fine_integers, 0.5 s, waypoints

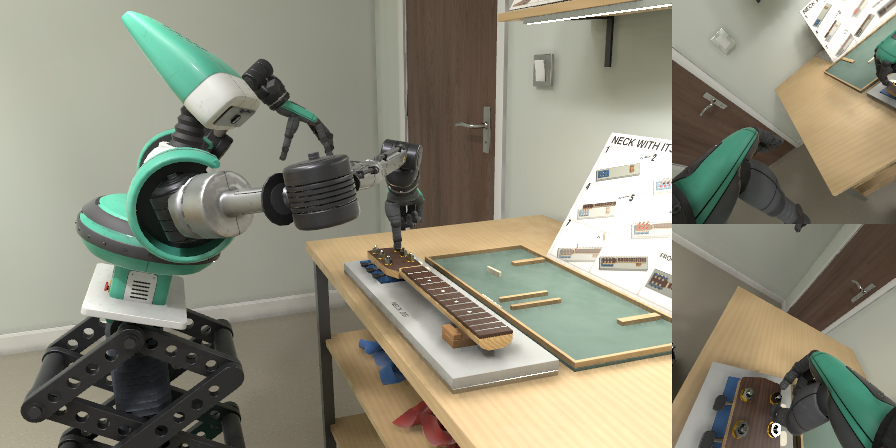R 519 -94 71, 1 -1 -100, 37 93 0, 12, tips 15 27 124, 15 66 125, 7 43 74, -10 40 66, -22 40 59. L 403 230 224, 0 0 -100, -100 0 0, 96, tips 15 12 123, 21 -106 124, 4 -106 125, -13 -107 122, -28 -104 102. Base. Camera 87 -1277 432, 24 94 -25, 97 -26 -5
51876,-9364,7139,5817,30760,-109,1213,1482,2733,12430,1536,6577,12512,666,4316,7384,-992,4050,6601,-2157,3961,5913,40342,23007,22409,-22223,22175,23,9600,1511,1201,12308,2106,-10569,12422,400,-10623,12529,-1251,-10689,12155,-2811,-10442,10219,0,0,0

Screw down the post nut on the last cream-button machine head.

51735,-9397,6859,-11867,29047,-81,1218,1498,2741,12432,1493,6522,12508,661,4326,7409,-993,4056,6634,-2128,3954,5853,40310,23018,22421,-22221,22175,25,9600,1511,1199,12309,2106,-10568,12423,400,-10622,12529,-1251,-10688,12155,-2811,-10442,10219,3,-9,-1
